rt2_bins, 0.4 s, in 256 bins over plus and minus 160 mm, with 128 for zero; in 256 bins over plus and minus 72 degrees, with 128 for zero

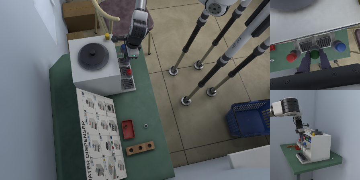R 709 61 208, 20 -3 -98, -10 -99 1, 25. Base. Camera 868 558 1121, -15 -32 -94, -95 30 5

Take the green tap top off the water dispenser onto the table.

0 108 130 137 128 128 128 221 128 128 128
